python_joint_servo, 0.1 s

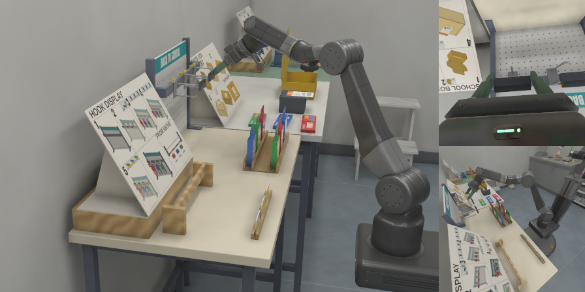R joints 33 42 32 29 64 -37, 720 -384 1057, 77 2 -64, -2 100 0, 80. Torso joints 251. Base. Camera 243 1537 1508, 22 -91 -35, -97 -24 1
arm.servo_j([0.578, 0.734, 0.566, 0.501, 1.115, -0.646])
arm.gripper.move(0.080)
torso.move(0.251)
base.move(0.000, 0.000, 0.000)

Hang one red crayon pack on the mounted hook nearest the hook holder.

arm.servo_j([0.582, 0.721, 0.582, 0.504, 1.114, -0.651])
